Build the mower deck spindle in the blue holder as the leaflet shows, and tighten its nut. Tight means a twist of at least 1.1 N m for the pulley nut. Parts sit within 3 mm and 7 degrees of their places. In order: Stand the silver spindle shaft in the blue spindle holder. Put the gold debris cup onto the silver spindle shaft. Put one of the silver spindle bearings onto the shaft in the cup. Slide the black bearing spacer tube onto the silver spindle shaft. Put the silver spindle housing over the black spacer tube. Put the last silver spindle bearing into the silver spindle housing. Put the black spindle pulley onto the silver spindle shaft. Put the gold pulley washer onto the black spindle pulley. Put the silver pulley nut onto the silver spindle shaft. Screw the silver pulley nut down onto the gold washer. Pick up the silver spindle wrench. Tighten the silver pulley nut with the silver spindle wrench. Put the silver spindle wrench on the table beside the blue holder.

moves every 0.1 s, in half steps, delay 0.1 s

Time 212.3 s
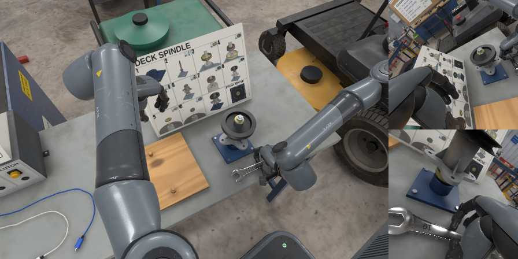C559 R558700340491600503487496599005t516532607i525561611m506545564r486542557e630620365 L473628348500600500431500428034t517478623i526428625m506428624r487460567e490580253

hold
Rt501503499i500496499
R500502500t500501500i500499500
Rt500499500i500501500
R503498499t500498500i500502500
R504478497t500497500i500503500
R506454496t500497500i500503500
R516438503t501494500i501507499m500499504r500499504
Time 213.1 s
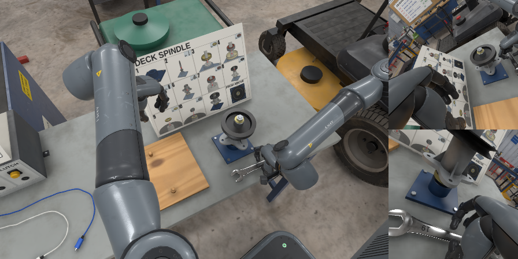C559 R559696339491600503487496599009t516529607i525564611m506545564r486542557e630619366 L473628348500600500431500428034t517478623i526428625m506428624r487460567e490580253

R526430510t501496501i501505499m500500506r500498506
R538424518i500502499m500500506r500498506e551454513
R546418524m500500506r500499505
R550418526i500499499m500499505r500500504
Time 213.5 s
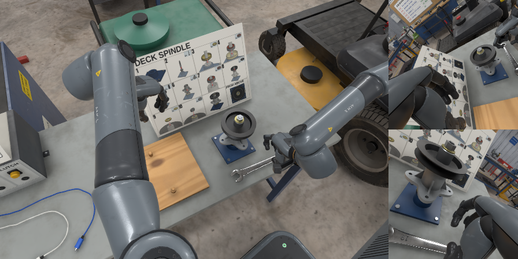C559 R565680342491600503487496599015t517525608i526569610m506545570r487540563e638610369 L473628348500600500431500428034t517478623i526428625m506428624r487460567e490580253

R548422525
R537436520
R526454515m500500501r500500501
R514476507
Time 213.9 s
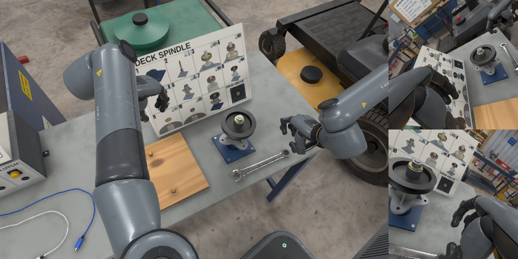C559 R575665347491600503487496599015t517525608i526568609m506544574r487540566e653598369 L474628348500600500431500428034t517478623i526428625m506428624r487460567e490580253

R504492502
hold
hold
hold
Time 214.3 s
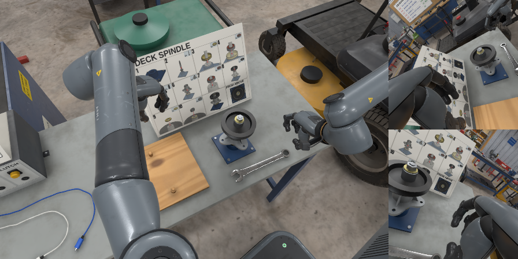C559 R576663348492600503487496599015t517525608i526568609m506544575r487540567e656595369 L473628348500600500431500428034t517478623i526428625m506428624r487460567e490580253

hold
R502500501
R501500503
hold
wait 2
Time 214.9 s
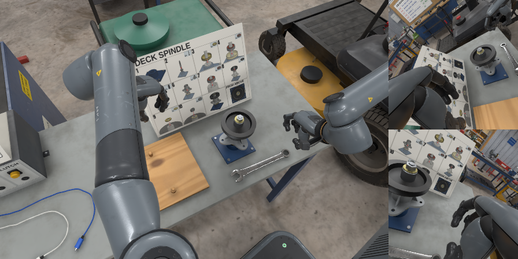C559 R576663348492600503487496599015t517525608i526568609m506544575r487540567e656595369 L473628348500600500431500428034t517478623i526428625m506428624r487460567e490580253

hold
hold
hold
hold
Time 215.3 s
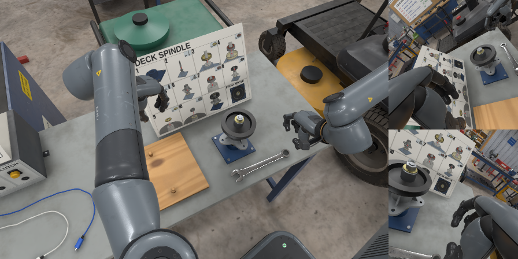C559 R576663348492600503487496599015t517525608i526568609m506544575r487540567e656595369 L473628348500600500431500428034t517478623i526428625m506428624r487460567e490580253

hold
hold
hold
hold
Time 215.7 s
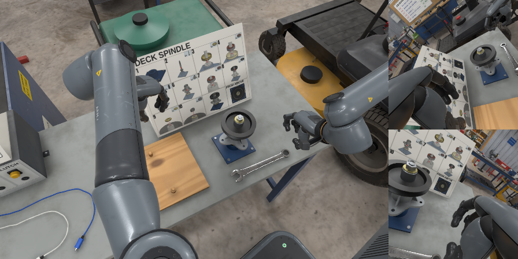C559 R576663348492600503487496599015t517525608i526568609m506544575r487540567e656595369 L473628348500600500431500428034t517478623i526428625m506428624r487460567e490580253

done
